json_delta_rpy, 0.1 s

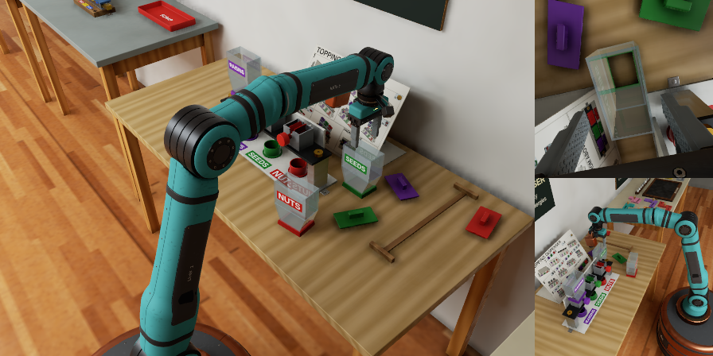R 801 115 192, 0 0 -100, -100 -6 0, 74. Base. Camera -52 -683 1000, 41 65 -64, 82 -56 -4

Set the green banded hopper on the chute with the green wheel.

{"arm": {"position": {"x": 0.0, "y": -0.3, "z": -0.4}}}
